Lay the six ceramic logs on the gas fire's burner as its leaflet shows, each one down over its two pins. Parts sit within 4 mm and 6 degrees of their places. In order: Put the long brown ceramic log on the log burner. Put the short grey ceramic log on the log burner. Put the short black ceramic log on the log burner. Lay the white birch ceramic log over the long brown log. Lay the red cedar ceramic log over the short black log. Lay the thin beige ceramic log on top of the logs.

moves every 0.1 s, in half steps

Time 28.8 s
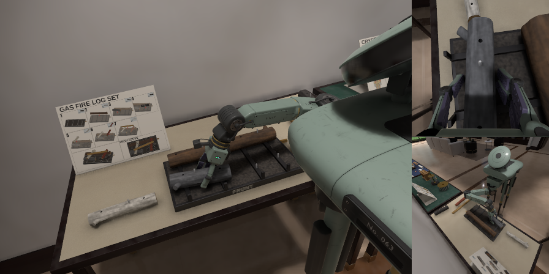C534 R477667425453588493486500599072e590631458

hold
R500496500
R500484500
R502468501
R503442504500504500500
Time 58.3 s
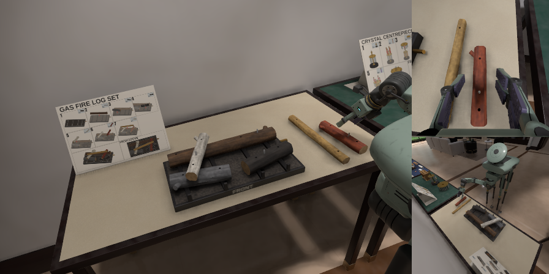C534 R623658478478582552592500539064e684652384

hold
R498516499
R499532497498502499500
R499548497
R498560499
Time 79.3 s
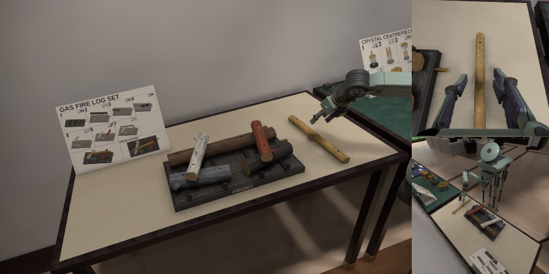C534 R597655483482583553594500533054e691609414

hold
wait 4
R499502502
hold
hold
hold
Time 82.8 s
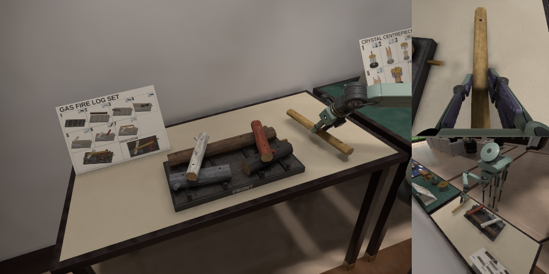C534 R596663482478583551591500540032e693613414

R482406495502466501500
R473408492502464501500
R460412490502462501500
R445424484502462501500
R431436480502462501500
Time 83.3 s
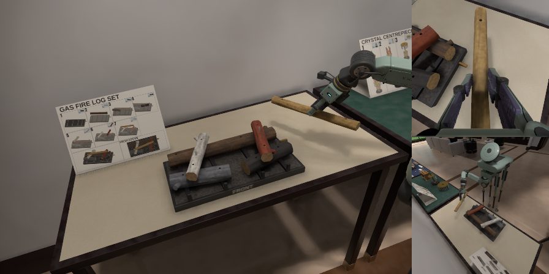C534 R587640479462583540572500570032e690611417

R421452477502462501500
R414464473502462501500
R412480472502464501500
R409486471501462503500
R411492472499462502500
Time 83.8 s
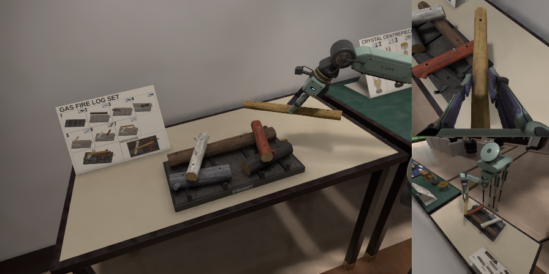C534 R564632472450583523541500591032e676610431

R413492471499464502500
R409490471502462501500
R411490472502464501500
R409490471501462503500
R411492472501462503500
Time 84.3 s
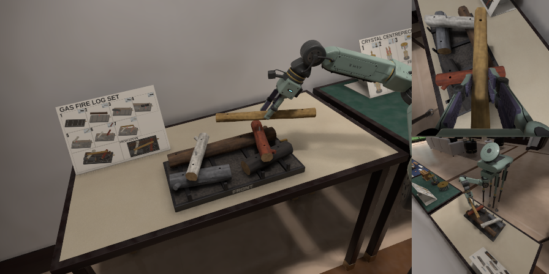C534 R539630464445583503506500600032e655612444

R413492471499464502500
R412492470499464502500
R409496471501462503500
R411502472502464501500
R427514476502468501500
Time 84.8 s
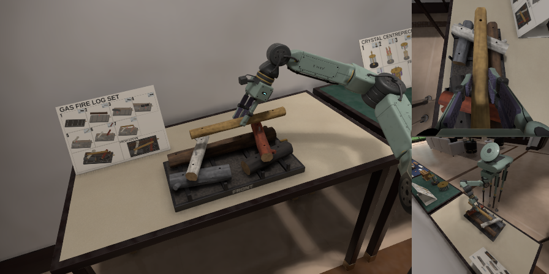C534 R514630456448583483470501595032e628614451

R443522480501474503500
R469526490501484503500
R490522497
R502510501499498502500
hold
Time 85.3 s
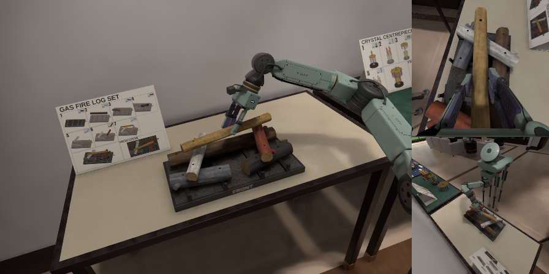C534 R506636454450583476457500590032e619619452

hold
hold
hold
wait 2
R503496499
hold
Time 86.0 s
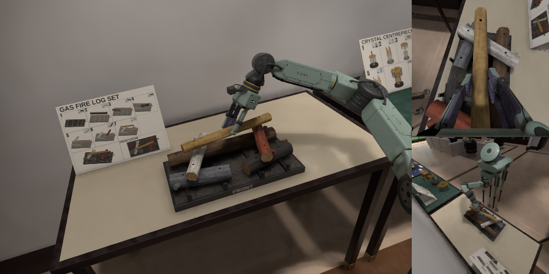C534 R506636454450583475457500590032e620619452

hold
hold
R498504499
R496512498
R498516499
R500516500
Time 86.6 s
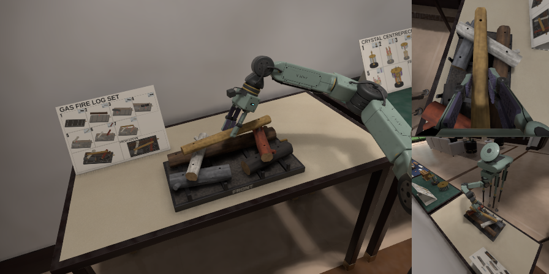C534 R506639453450583476457500590032e620620453

R502516501
R502516501
R500518500
R501516498502500501500
hold
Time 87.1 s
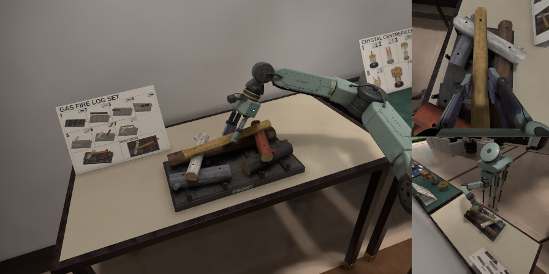C534 R506644453449583476457499590032e621623453

R500500500
hold
hold
R500502500500500500538
hold
hold
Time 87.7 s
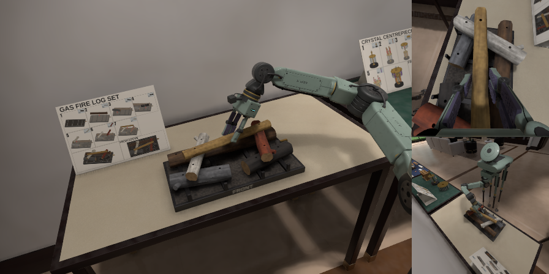C534 R506644453450583476457500590039e621623453

hold
hold
hold
hold
hold
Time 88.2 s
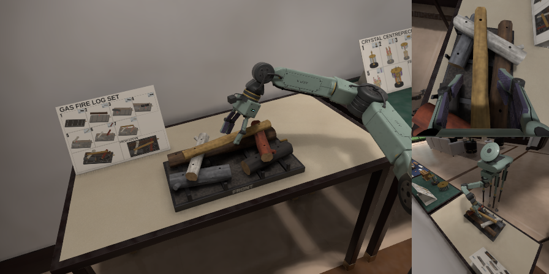C534 R506644453450583476457500590070e621623453

R500498500
R500486500
R500468500
R501440498
R506420494
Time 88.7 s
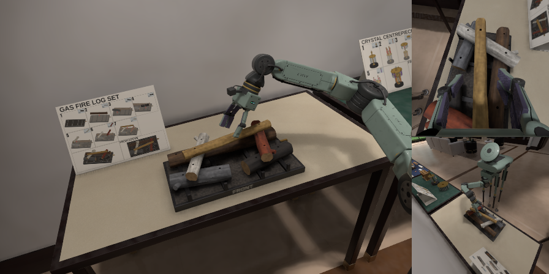C534 R506634453449583476457500590070e620619452

R519412483
R532414472
R537424466
R535442465
R525462475
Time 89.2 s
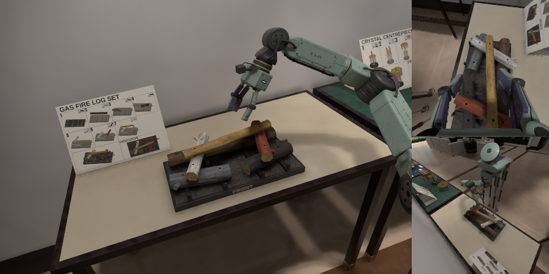C534 R515615445449583477457499590070e624608449

R517480486
R508490493
hold
hold
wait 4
R499500502
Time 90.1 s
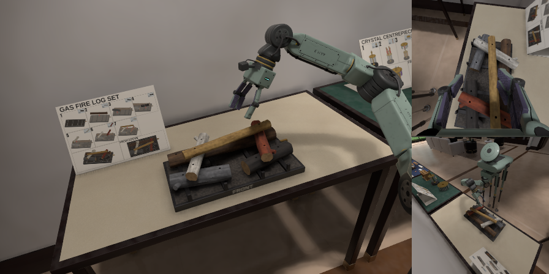C534 R516613444450583476457500590070e625607449

hold
hold
hold
hold
hold
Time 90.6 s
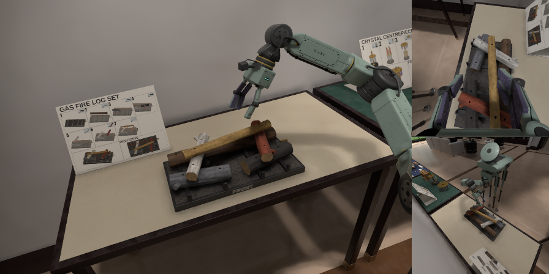C534 R516613444450583476457500590070e625607449

hold
hold
hold
hold
hold
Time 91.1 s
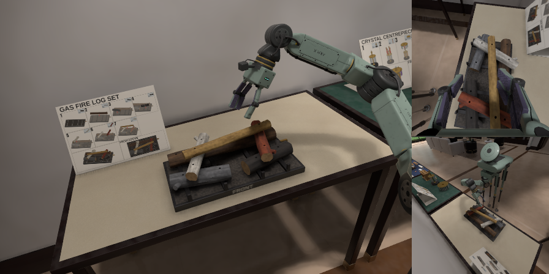C534 R516613444450583476457500590070e625607449

done
